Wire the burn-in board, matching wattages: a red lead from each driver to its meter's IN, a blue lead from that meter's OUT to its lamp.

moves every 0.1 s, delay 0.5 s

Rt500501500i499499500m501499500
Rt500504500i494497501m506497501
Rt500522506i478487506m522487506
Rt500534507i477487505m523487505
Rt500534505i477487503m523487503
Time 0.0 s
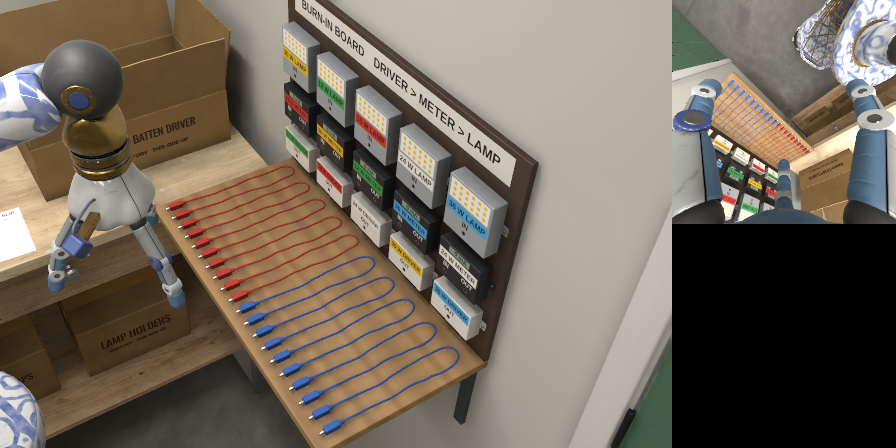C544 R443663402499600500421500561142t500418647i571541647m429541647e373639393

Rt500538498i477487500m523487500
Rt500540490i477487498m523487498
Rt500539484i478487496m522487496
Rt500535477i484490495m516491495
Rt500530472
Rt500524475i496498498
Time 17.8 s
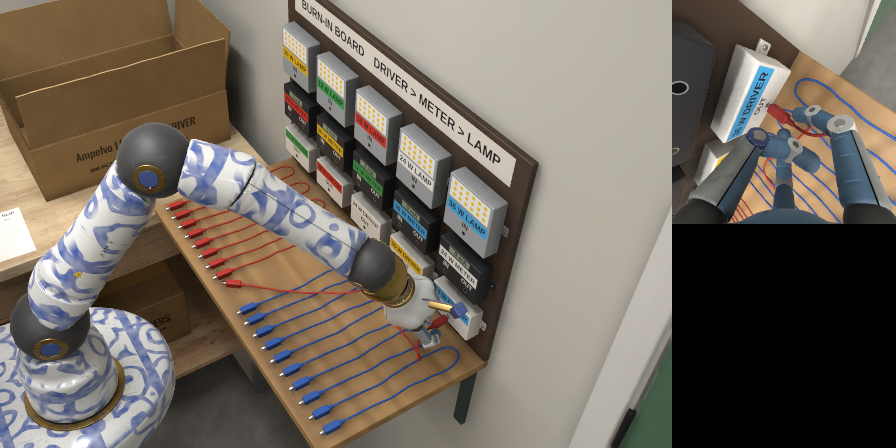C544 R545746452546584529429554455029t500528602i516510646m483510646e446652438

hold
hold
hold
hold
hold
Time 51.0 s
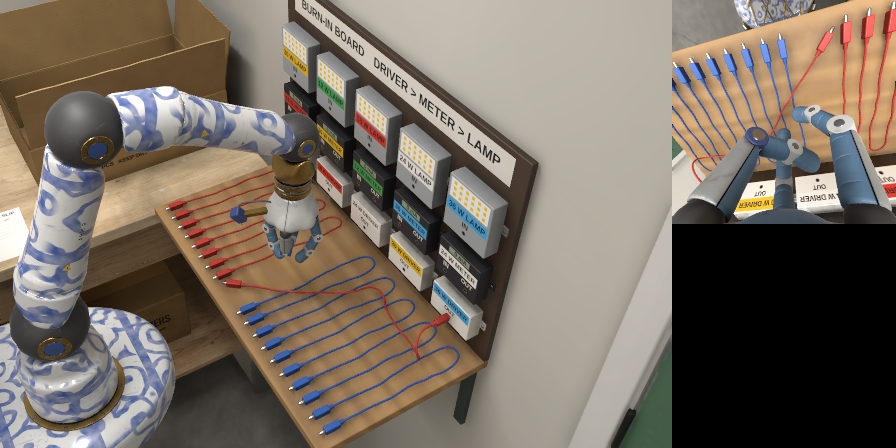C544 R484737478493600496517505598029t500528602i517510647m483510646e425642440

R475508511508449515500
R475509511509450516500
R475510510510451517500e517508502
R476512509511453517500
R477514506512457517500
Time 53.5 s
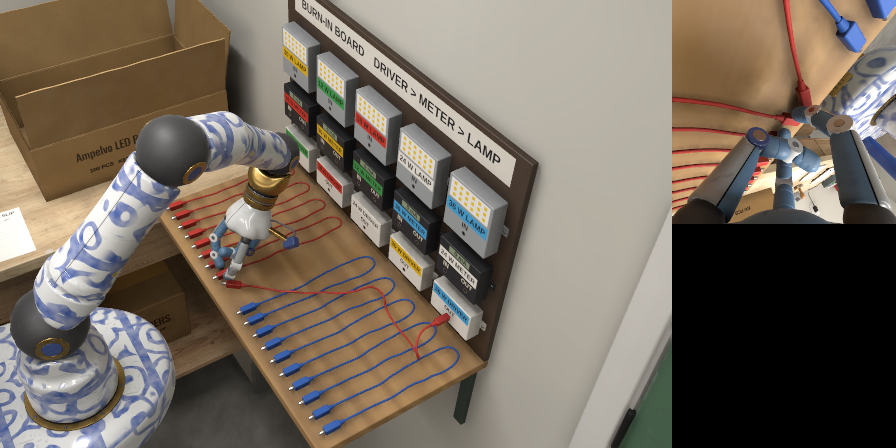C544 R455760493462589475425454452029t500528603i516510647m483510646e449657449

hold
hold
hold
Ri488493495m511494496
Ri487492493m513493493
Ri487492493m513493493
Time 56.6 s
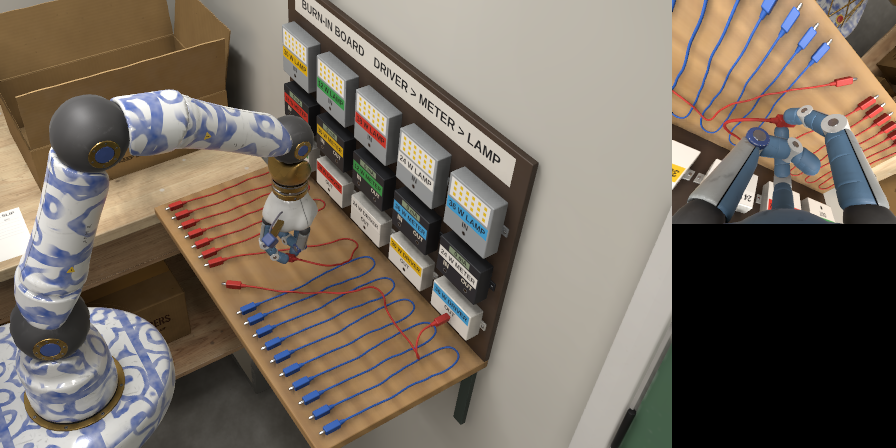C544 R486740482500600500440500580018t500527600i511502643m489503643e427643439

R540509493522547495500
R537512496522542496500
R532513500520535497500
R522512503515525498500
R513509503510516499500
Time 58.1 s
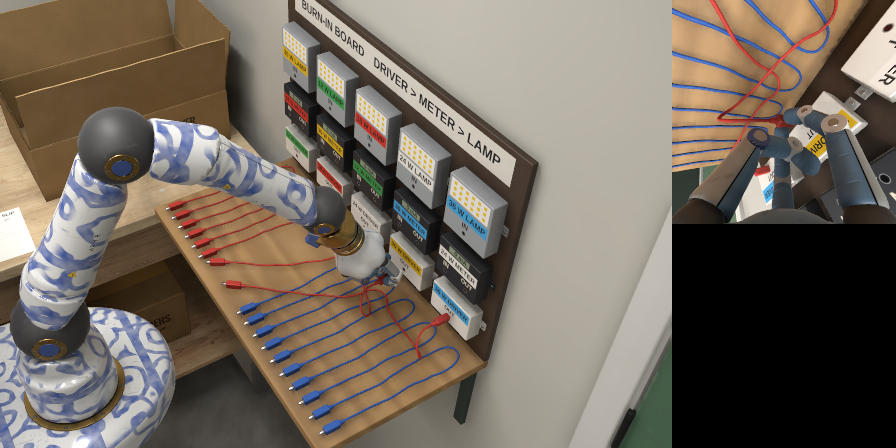C544 R525747476542587527573450546018t500527600i511502643m489503643e436646437

R505501505497500497500
R506500502508500505500
R507501499515500509500
R506500500515500509500
R503500501504500502500
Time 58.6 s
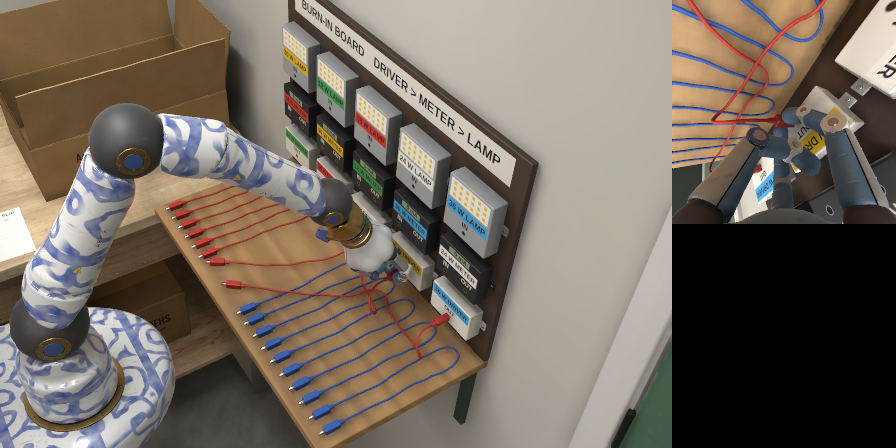C544 R530747479546586521573450547017t500527600i511500642m489501642e437648442

R501500503493500495500
R500500504492499494500
hold
hold
hold
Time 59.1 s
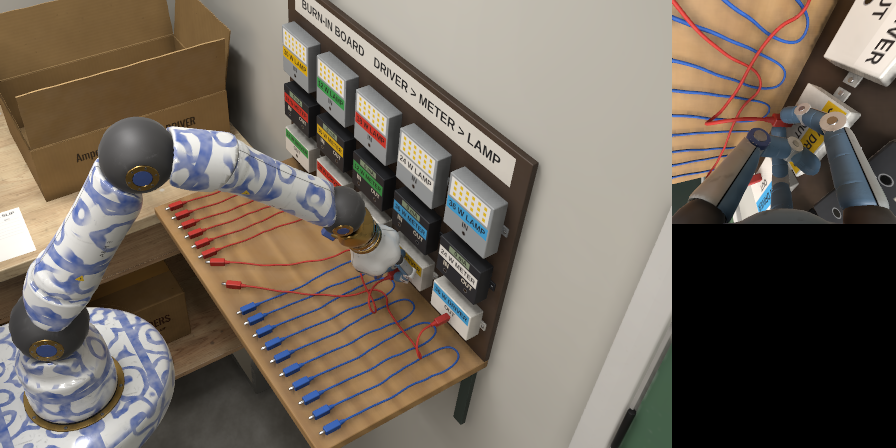C544 R531747480540586532577450540017t500527600i512497641m490499641e442649437

Rt500501501i505504500m495504500
Ri506503499m494504499
Rt500501502i506504499m494504499
Rt500500501i507505500m493504500
Rt500499498i504507504m495506504
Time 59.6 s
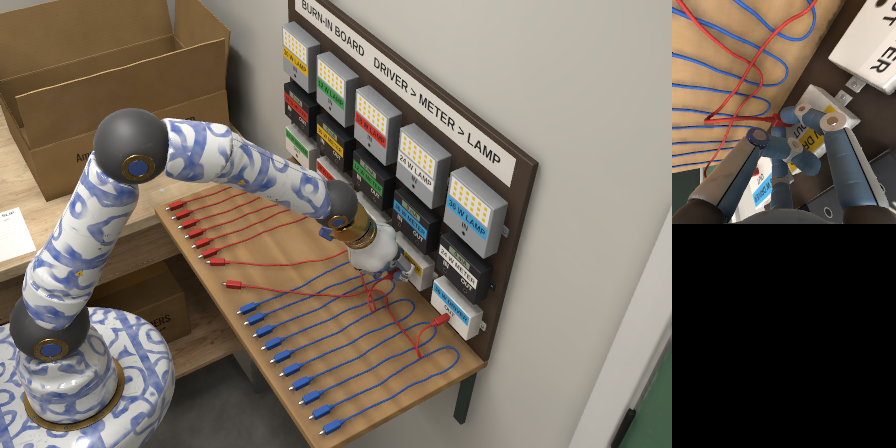C544 R531746480544586526574449544018t500527600i512498642m489499641e439648440

Ri498505503m501504503
Ri495503502m504502502
Ri492503502m503501503
Ri490504501m501501503
Rt500500501i491505501m499502502
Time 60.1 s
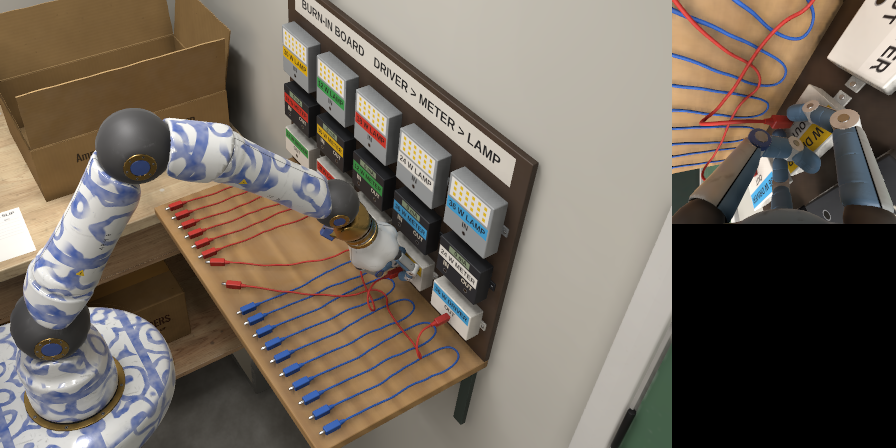C544 R531747481544586526574449544028t500528601i519503641m482504640e440648440

Ri496507502
Rt500501502i504508503
R501499499500501501500t500501502i510508503
R498495498500502504500t500501502i510505502
R494490496501504507500i510502500
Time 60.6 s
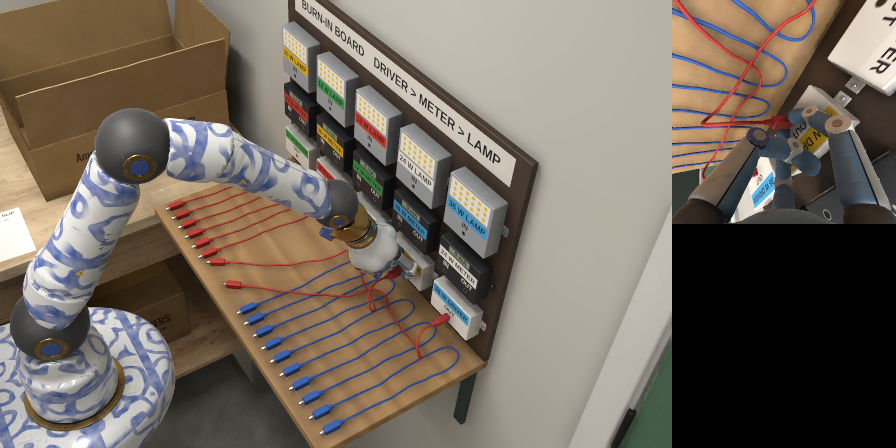C544 R531747481544586526574449544024t500527599i512507645m483508646e440648440

R491486495507516509500i509500499
R489485495514531510500i502498499
R488487496520543512500i496499500m500500501
R488490495524550513500i494499500m501500501
R490494495526553514500i495499500
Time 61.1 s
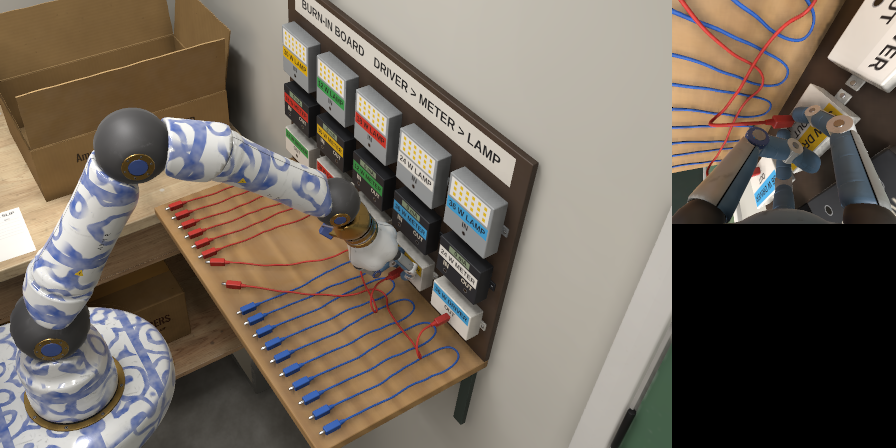C544 R530746480541588525576452543031t500529602i518511647m483509646e439648440

R492497496526553514500
R496498498526553515500
R499499499527553515500
R501500500527553515500
R502501501527553515500
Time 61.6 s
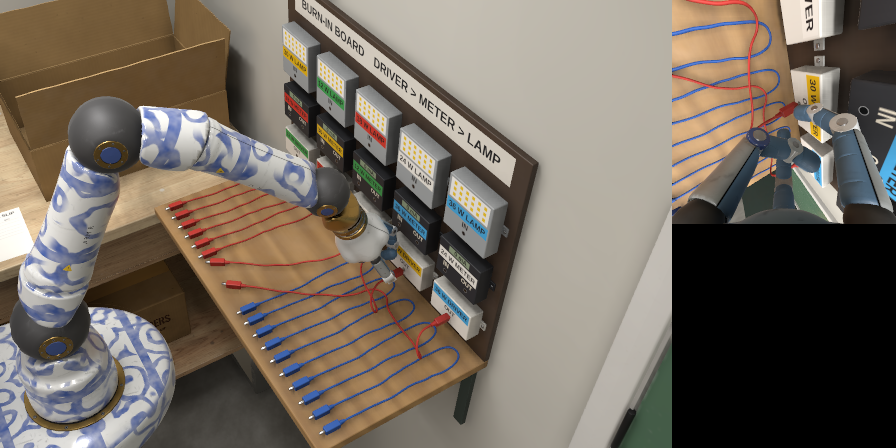C544 R524739477540588526590467471030t500529602i519510647m483509647e432645441

R504504502527552515500
R506506502528551515500
R507509502527549514500
R507512502525545513500
R506514503520535510500
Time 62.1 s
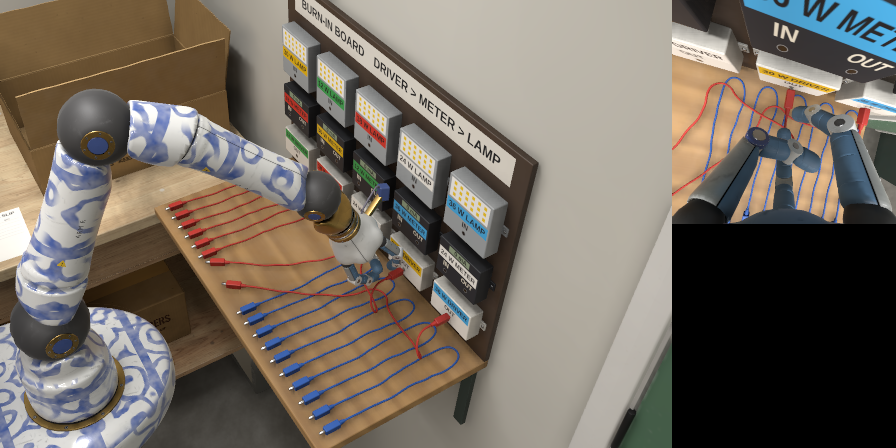C544 R523739476542586528526518405029t500529602i517509647m484509647e428644443

R506513503514525508500
R503508502508514504500
R501503501
hold
hold
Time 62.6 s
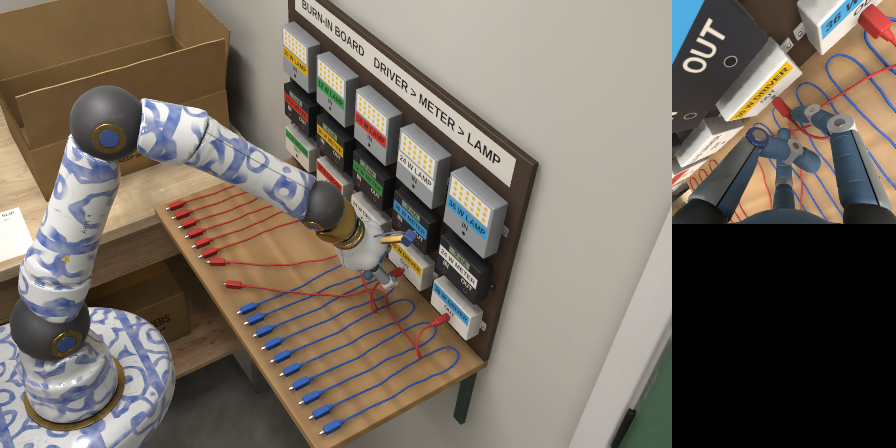C544 R527743477545584529442553438029t500529602i517509647m484509647e430646449

Ri493497500m507496500
Ri486493493m514492493
Ri486492492m514492492
Ri487492492m513492492
Ri487493491m514494491
Ri486494491m515495491
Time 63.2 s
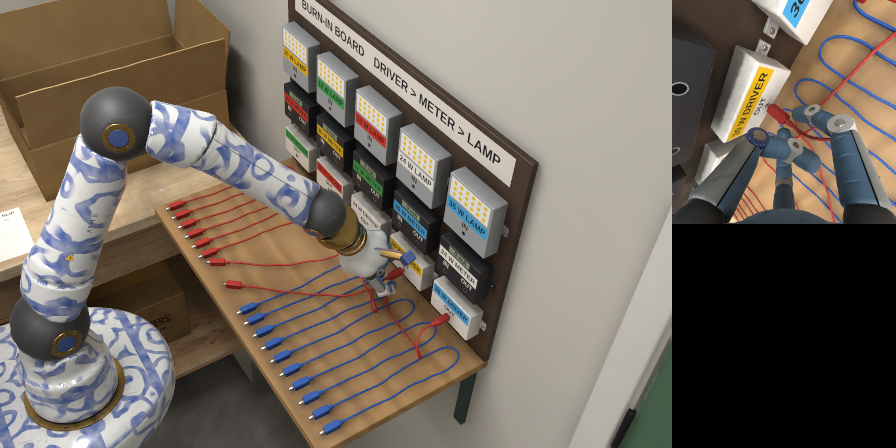C544 R528746478546584530430555455029t500529602i517509647m484509647e432647451

Ri487494492m514496492
hold
Rt500499497
hold
hold
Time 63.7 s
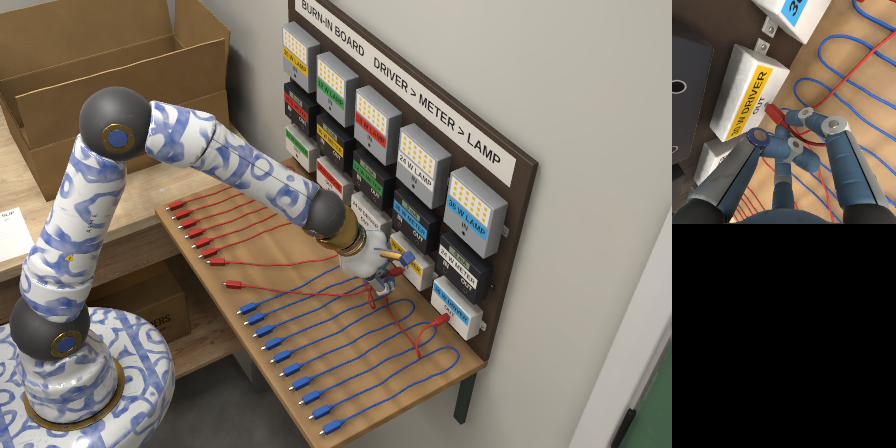C544 R527746478546584530430555455017t500529602i510504644m491503644e432647451

hold
R504499502
R505499504
R507500505
R509500507
R511501508t500501503i490493494
R511501508t500501502m510493494
R509501506t500500499m510492494
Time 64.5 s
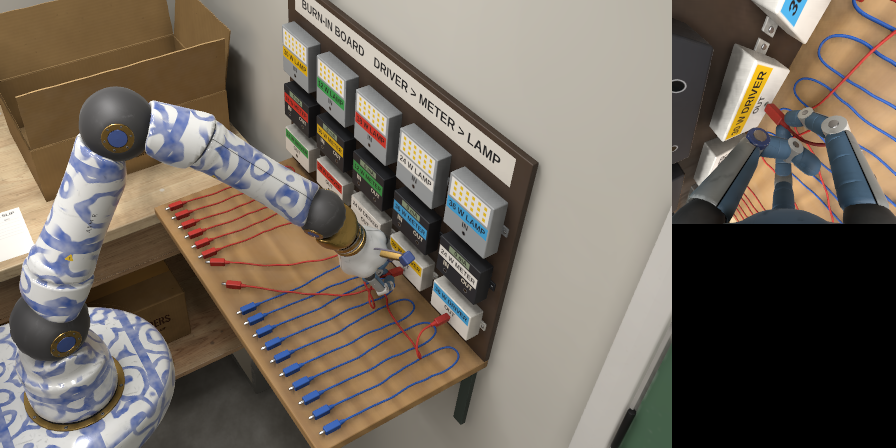C544 R527746478546584530430554454015t500528599i509504643m492504643e432647451

R505501502i488490493
R503499501i489489493
hold
hold
Rt500500501i506504499m494504499
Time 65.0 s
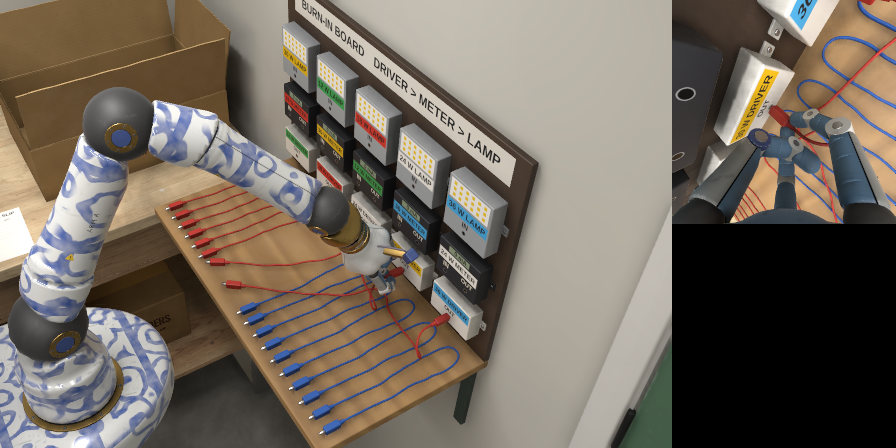C544 R529746479546584529429554455020t500528602i511510644m493509644e434648452

hold
Rt500500502i507503499m493503499
Rt500500502i508502499m493502499
R500500500t500500501i503500501m495501501
Rt500500498i500498503m498499503
Ri496496502m502497502
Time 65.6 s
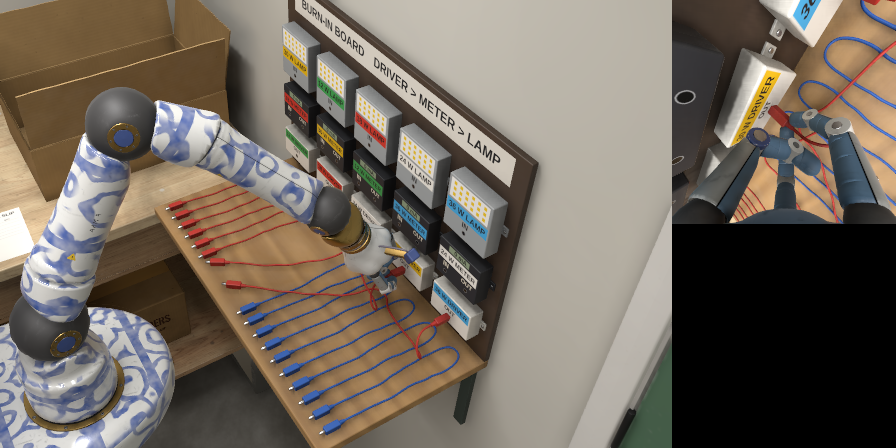C544 R529746480546584530429554455022t500528600i511511644m491510644e434648452

Ri497496502m501497502
Ri499498501
Ri500499501m500499501
Rt500500501
hold
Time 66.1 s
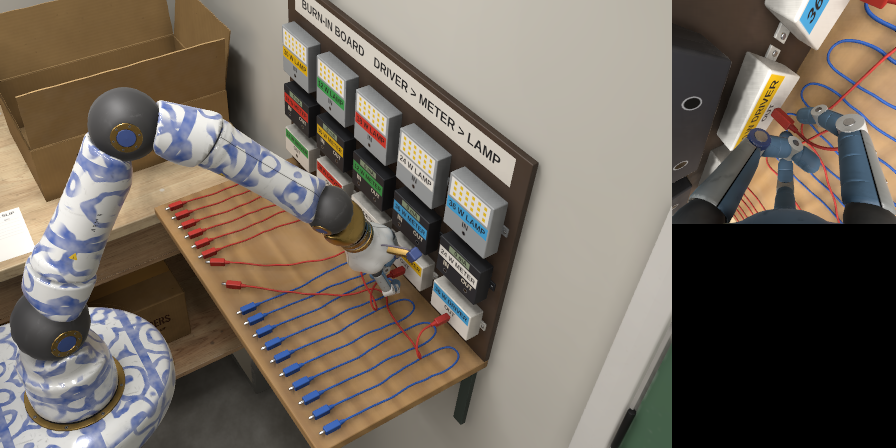C544 R530746480546584530430555454033t500528601i519514644m482513644e434649453

R499499499t500500501
R496492498t500500502
R492485496499499500500
R487482496495493499500
R484483498491486498500
R481486501485476497500
R478489504480468496500
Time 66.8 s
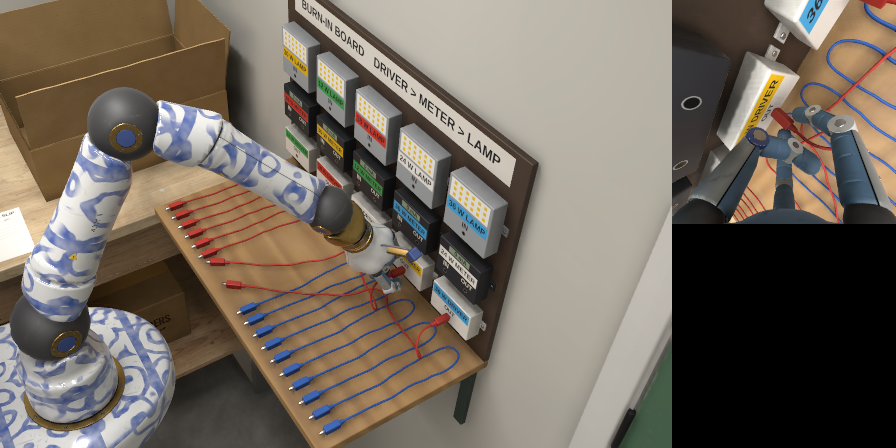C544 R530746480546584530430555454029t500528600i517510646m483510646e434649452

R477492506477460495500
R477494507476456495500
R476496508476453496500
R476497509477452497500
R477498509479452497500
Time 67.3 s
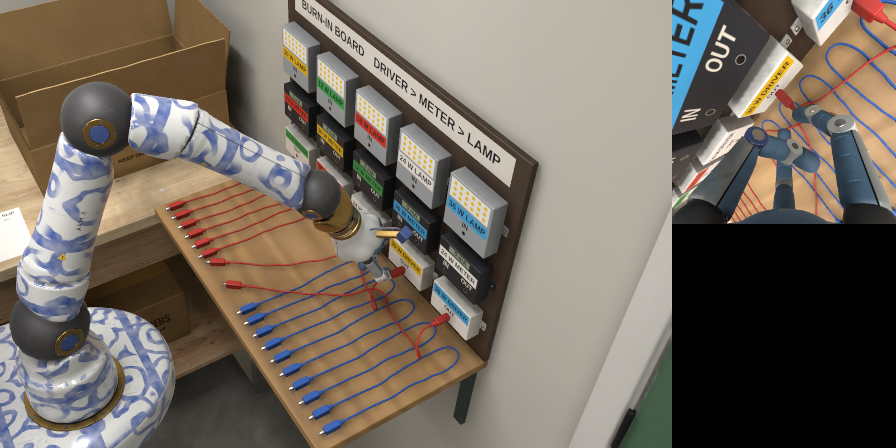C544 R523738479543586528442550436029t500528602i517510646m483510646e426644449

R477498509480451498500
R476498510482450499500
R476499510483450500500
R477500510484450501500
R477500510485449502500
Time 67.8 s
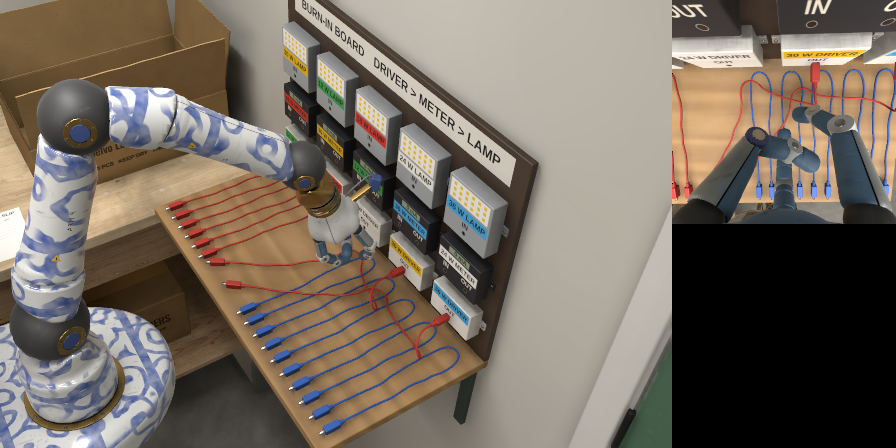C544 R510735482532593521515517402029t500528602i517510646m483510646e421642446

R476501510487449503500
R476501510489449503500
R477501510490448504500
R477501510491447505500
R477502510493448506500
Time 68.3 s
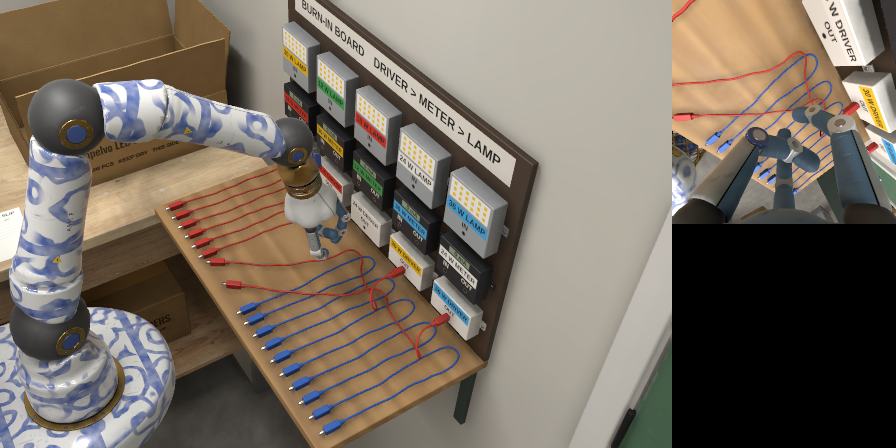C544 R498735487519597513586489450029t500528602i517510646m483510646e419641445

R477503510494448506500
R477503510495448507500
R477504510496448508500
R477504509498448510500
R477504509500448510500
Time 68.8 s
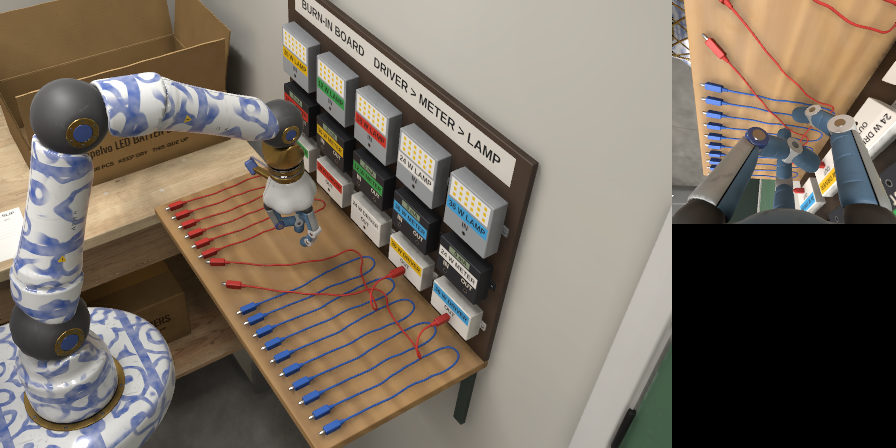C544 R485735491506600504590493542029t500528602i517510646m483510646e419642446

R477504509501448511500
R476505509502448512500
R477506509504448513500
R477507508506449513500
R477507508507449514500
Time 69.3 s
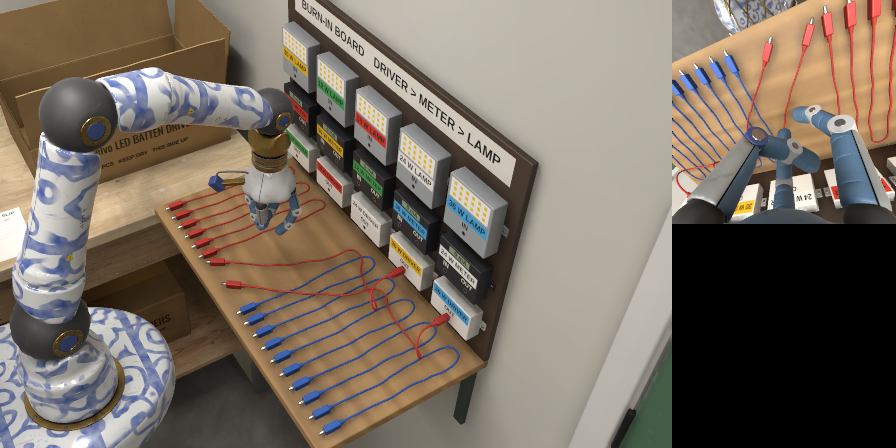C544 R472737496493600496519506598029t500528602i517510646m483510646e422643448

R477507508508450515500
R478509508509450516500
R478510506511451516500e510507509
R478512504512453517500
R479514503512457516500
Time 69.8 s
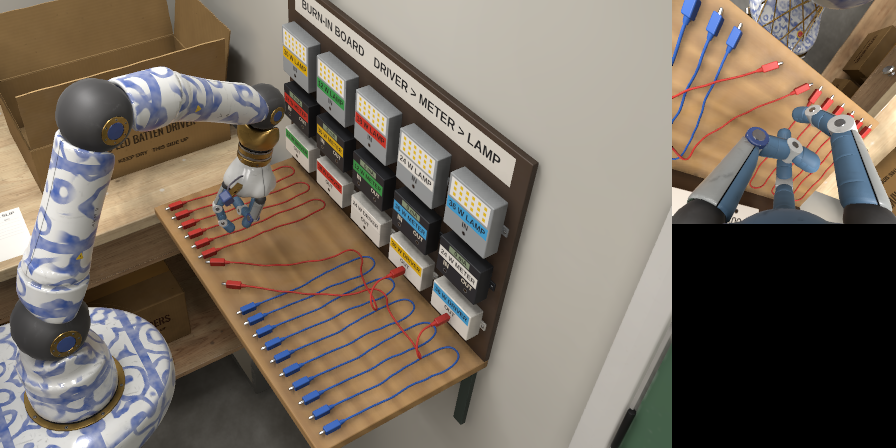C544 R461740500480597488439497579029t500528602i517510646m483510646e425645451

R484515501510465513500
R488513499508475510500
R493508499505487506500
R498503499502496502500
hold
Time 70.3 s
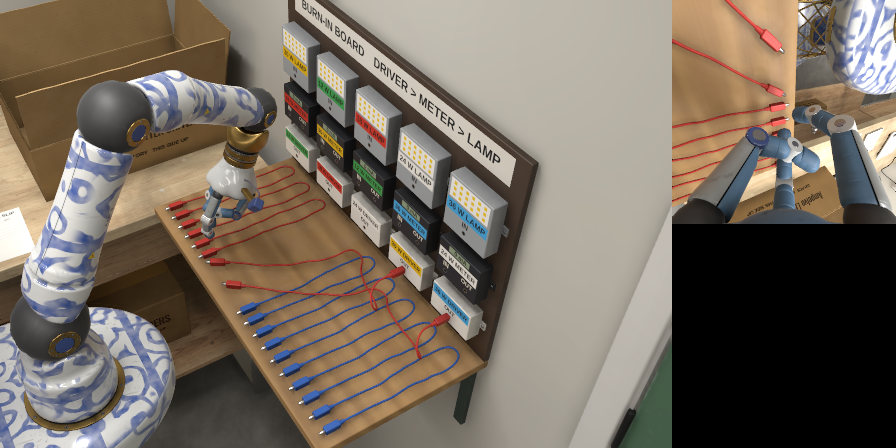C544 R449744503468593480405467500029t500528602i517510646m483510646e431648455

R500500500500500500500
R501501501
R505510505500499500500
R509519509500497500500
R510522509
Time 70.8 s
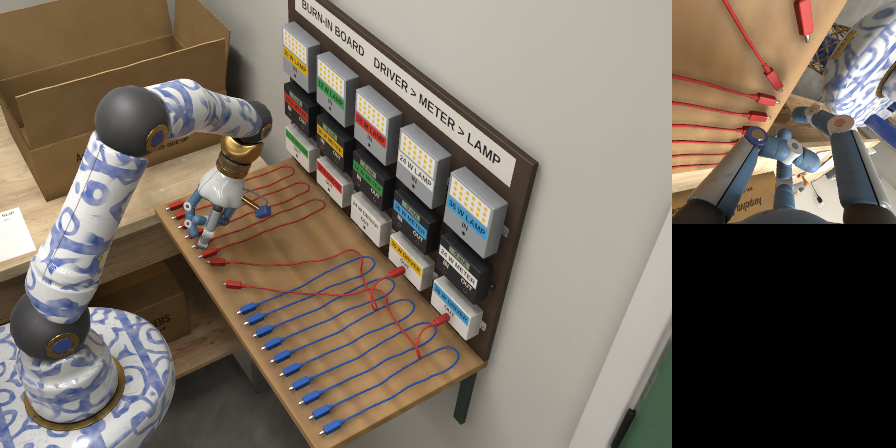C544 R442750503461589476424454454029t500528602i517510646m483510646e435651457

R507518506
R503513502501499499500
R501509501
R500504501500500500500
R500501500m500499501
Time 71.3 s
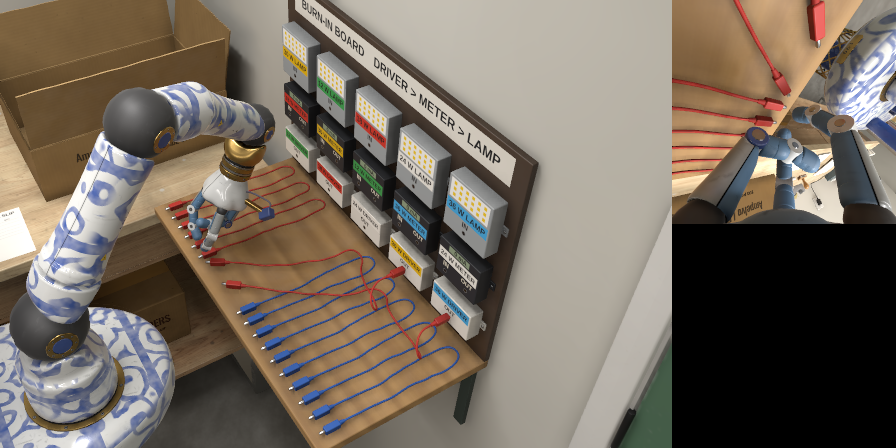C544 R444754505461589475425454452029t500528602i517510646m483510646e438654459

Rm499499501
hold
Ri494496501
Ri487492493m506496500
Ri487492493m513493493
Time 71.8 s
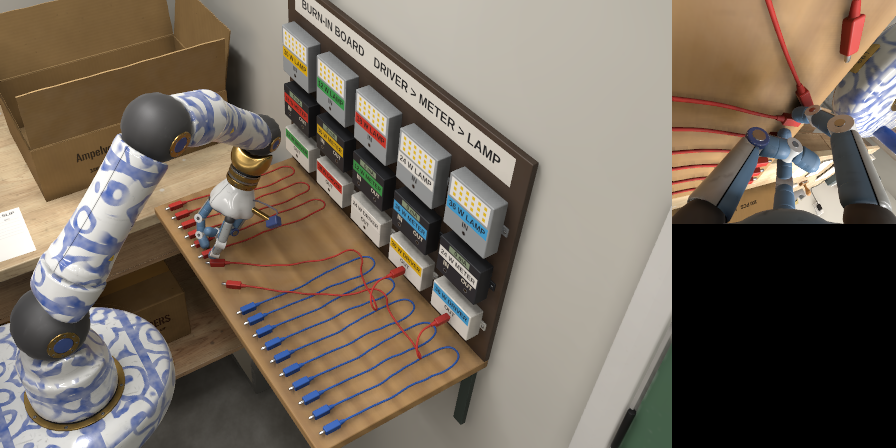C544 R446760507462589475426454451028t500528602i517510646m484510646e441657463

Ri487493492m514493493
Ri487495491m514494492
Ri486497491m515496492
Ri486499492m516498492
Rt500500497
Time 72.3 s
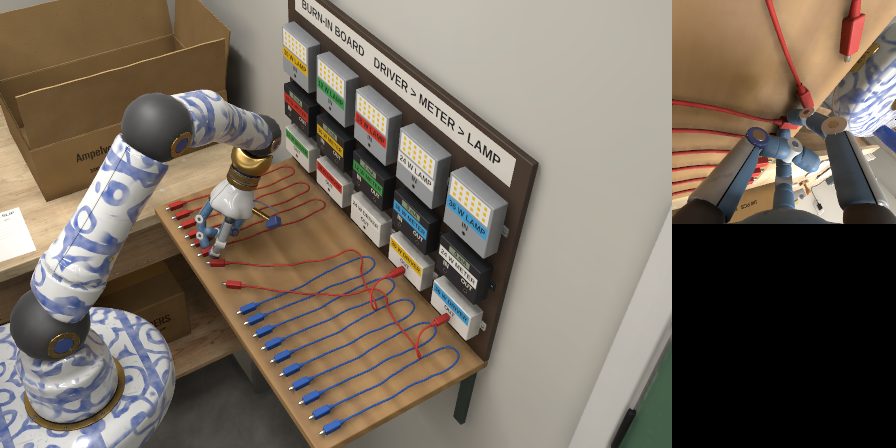C544 R446760507462589475426454451021t500528602i509505644m485508647e441657463

Ri486500493
hold
hold
Ri505503500m495503500
Rt500500501i506504499m494503499
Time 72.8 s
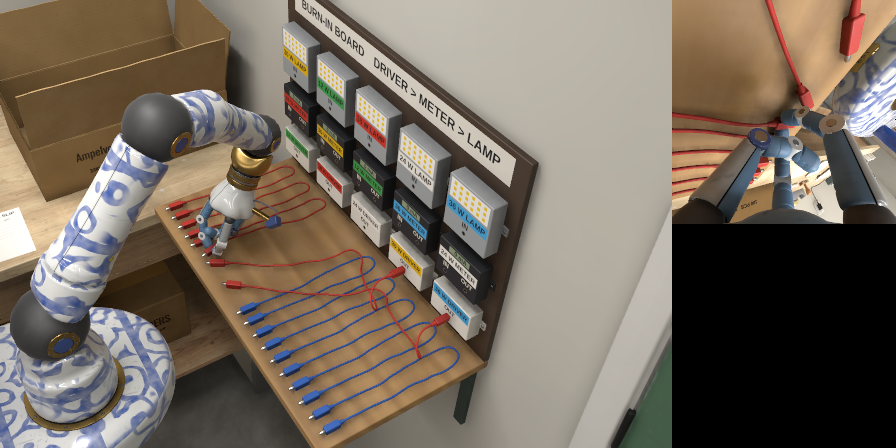C544 R446760507462589475426454451018t500528602i509500642m487505645e441657463

Ri506504499m494503499
Rt500500502i507504500m494503500
Rt500500502i506506503m499502501
Rt500500501i502504504m502501502
Rt500500498i499502503m503500502
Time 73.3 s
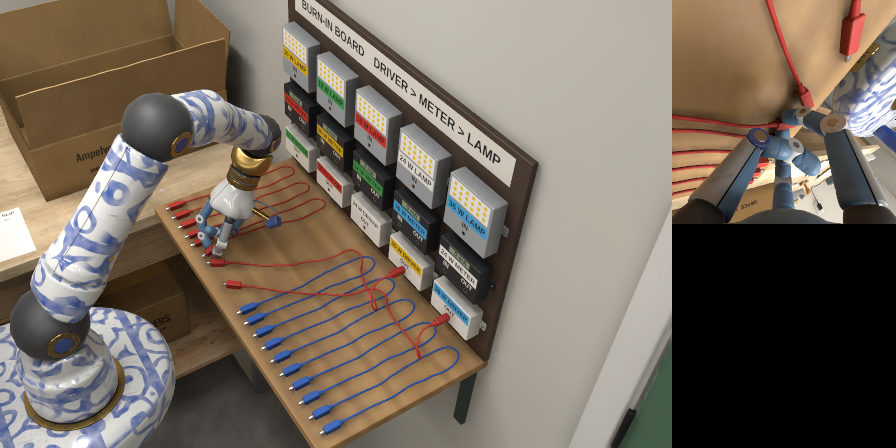C544 R446760507462589475426454451021t500528599i511501642m485506645e441657463

Rt500499497i498501502
hold
Ri499501501
hold
Rt500501501
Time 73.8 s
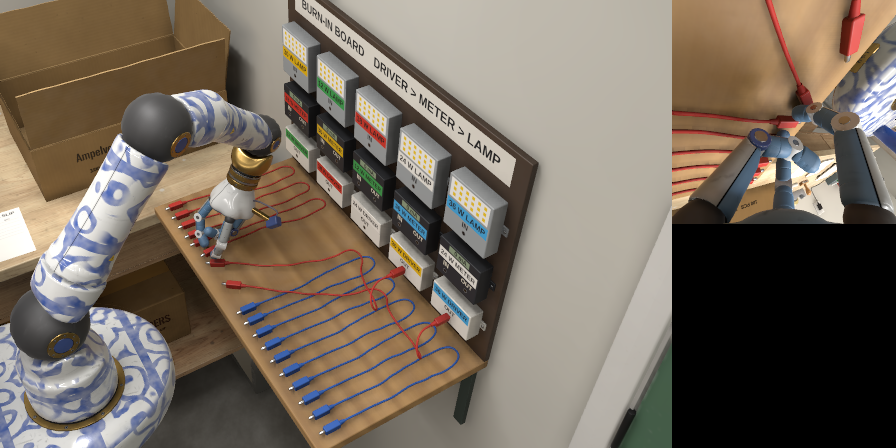C544 R446760507462589475426454451030t500528602i519508644m482510646e441657463

R500500500500499500500
R501500503500495500500t500501502
R502500505501491500500t500500502
R501502504500493500500t500500502
R500503501500497499500
R500502500
Ri500500501
Rm500499501
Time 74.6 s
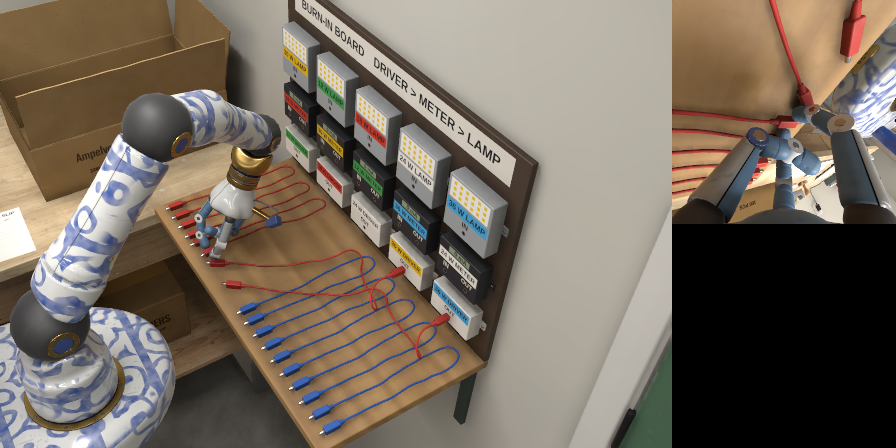C544 R446760507462589474426454450029t500528600i517509646m483509646e442658463

hold
Ri500499501m500498501
R499500500500497500500i500499501m499497501
R499499501500495500500
R499499501500496500500
Ri500500499m499501499
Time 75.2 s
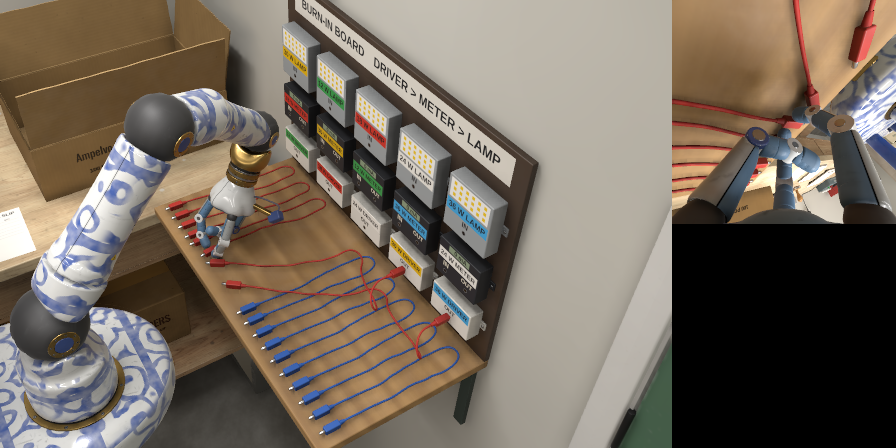C544 R446761508465589472430455444029t500528602i517510646m483510646e442659464

Rm499503498
hold
Ri494497500m507497500
Ri487493493m512493494
Ri487493493m512492494
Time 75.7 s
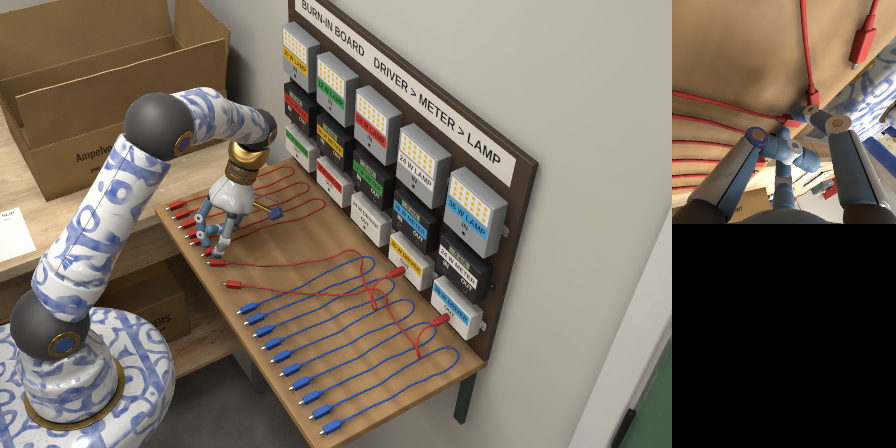C544 R446760509466589470433455441028t500528602i517509648m484508647e442659465

Ri487493492m513492492
Ri485496492m514495492
Ri484499492
Rt500500498m514498492
Rm514498493
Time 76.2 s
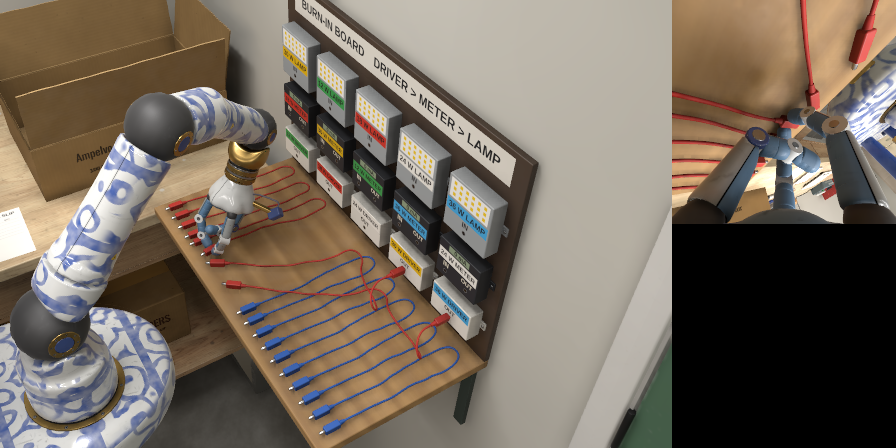C544 R446760509466589470433455441022t500528602i512506646m488507646e442659465

hold
hold
R500493500500501499500
R501486499499504498500
R505477498498512494500
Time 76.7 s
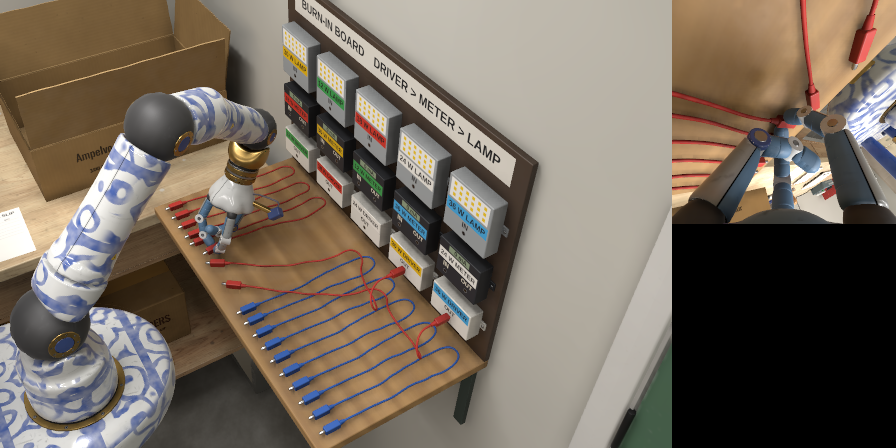C544 R446760509466589470433455441018t500528602i511502644m488503643e442659465

R510473497497521489500
R515472495497531483500
R519475493496539480500
R524479493497544480500
R526483493499546480500
R528486493501546481500
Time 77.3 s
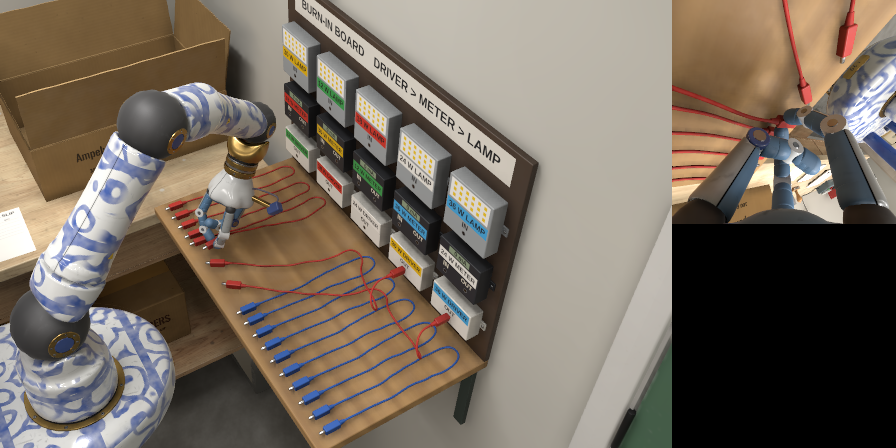C544 R446757508467590471430456444018t500528600i511502644m488503643e439656463

R529488492503546483500
R530491492505546485500
R530494493507547486500
R531496494509547487500
R531497494511547488500
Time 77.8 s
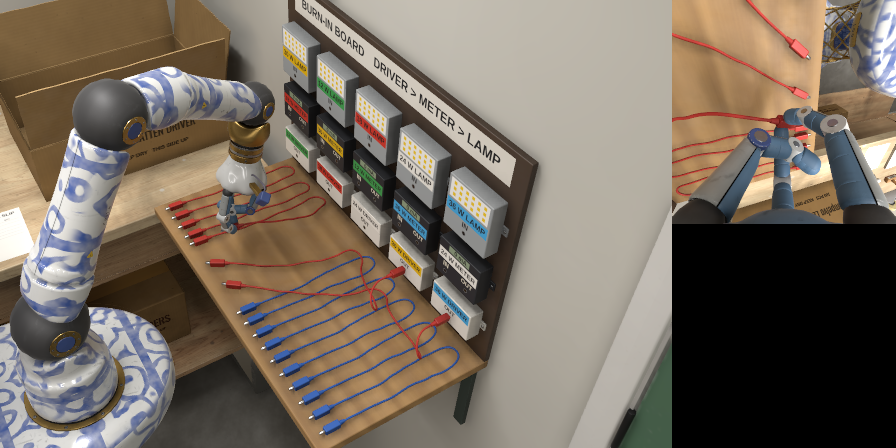C544 R457744506482597483402482503018t500528600i511502644m488503643e428647455

R531499494513547490500
R531500494515547491500
R531502495517546492500
R531504496519545494500
R531507498521544496500
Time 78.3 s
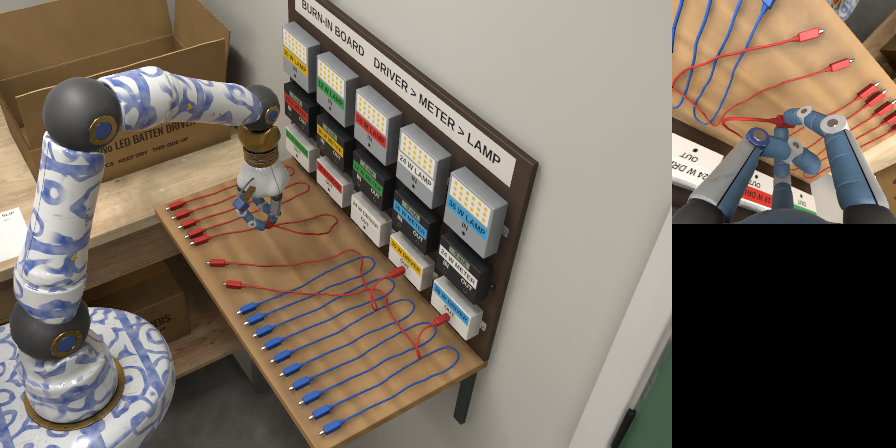C544 R474740503504600499442503581018t500528600i511502644m488503643e422643449

R531509500522543497500
R529511502521539498500
R527512504520533498500
R520511504515523499500
R512508503510515499500
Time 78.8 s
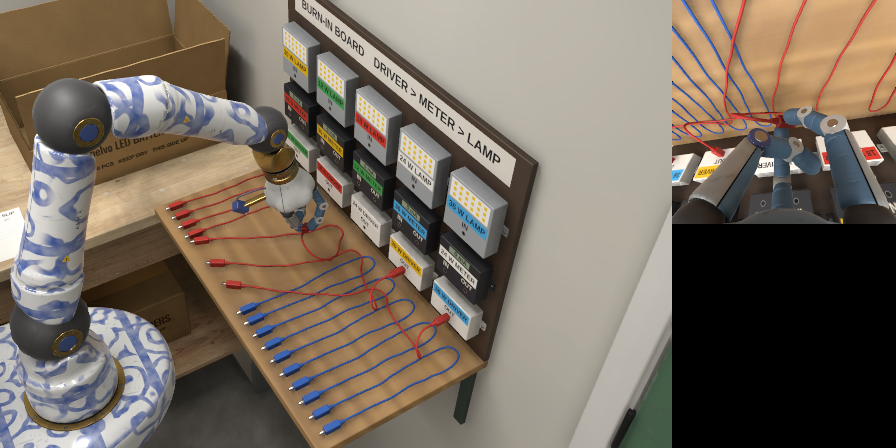C544 R490740501523596513513484598018t500528600i511502644m488503643e420642446

R505504502505507500500
R501502501502502500500
hold
R500500500
R501499501
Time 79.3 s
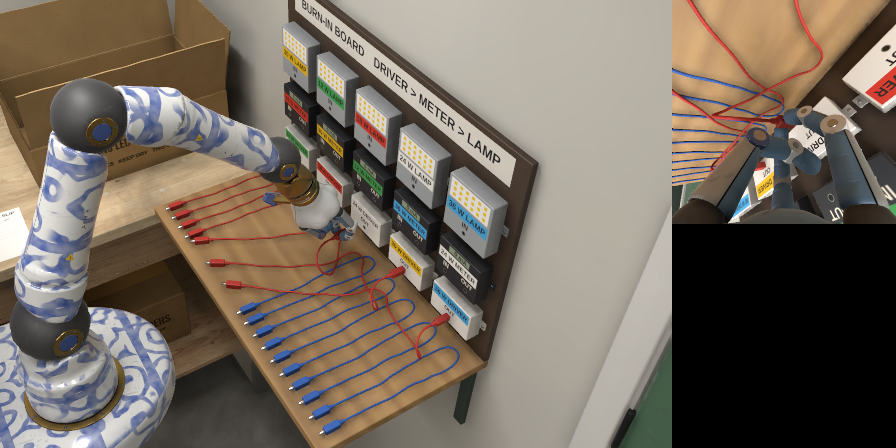C544 R506745502540588526570452554018t500528600i511502644m488503643e424644450

R506500505500502499500
R510500508500503499500
R511500508
R510500506499501499500
R507501505494501496500
